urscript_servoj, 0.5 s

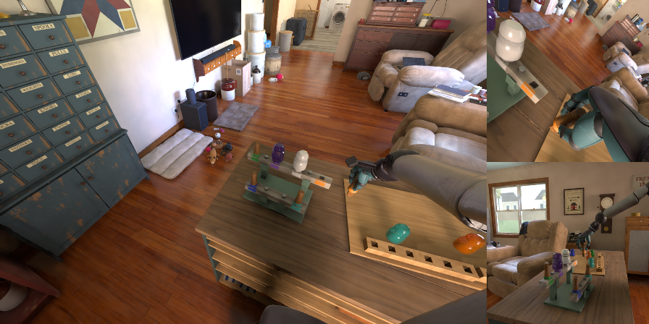R joints 27 20 27 102 -2 24 -11, 579 4 209, -1 0 -100, 99 16 -1, 18, tips 15 32 123, 24 63 125, 7 66 125, -10 43 56, -22 42 51. Torso joints 625. Base. Camera 17 187 735, 66 30 -69, 41 -91 0
servoj([0.4658, 0.3438, 0.4755, 1.7837, -0.0435, 0.4222, -0.1914])
rq_move(208)
set_thumb([0.015, 0.032, 0.123])
set_index([0.024, 0.063, 0.125])
set_middle([0.007, 0.066, 0.125])
set_ring([-0.010, 0.043, 0.056])
set_little([-0.022, 0.042, 0.051])
set_torso([0.625])
set_base([0.000, 0.000, 0.0000])

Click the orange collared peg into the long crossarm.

servoj([0.0049, 0.4399, 0.2332, 1.5852, -0.3019, 0.4986, 0.3011])
rq_move(248)
set_thumb([0.018, 0.058, 0.112])
set_index([0.022, 0.051, 0.120])
set_middle([0.006, 0.049, 0.117])
set_ring([-0.010, 0.044, 0.056])
set_little([-0.021, 0.042, 0.051])
set_base([0.000, 0.000, 0.0001])
